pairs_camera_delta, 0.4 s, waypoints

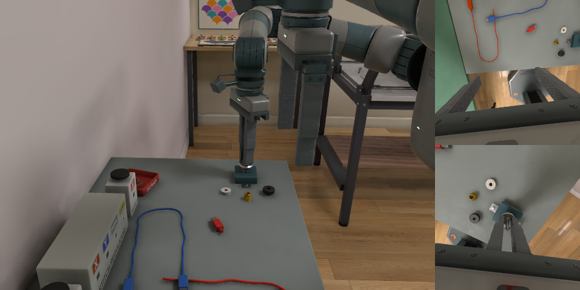R 73 30 984, 0 92 40, -34 -38 86, 16. L 117 -12 601, 0 92 40, -3 -40 91, 128. Camera 483, 1 -92 -40

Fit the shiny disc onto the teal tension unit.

R: position x=+0 y=+2 z=+1 rotation rx=+0.0 ry=+0.0 rz=+0.0 grip=+12 | L: position x=+0 y=+0 z=+0 rotation rx=+0.0 ry=+0.0 rz=+0.1
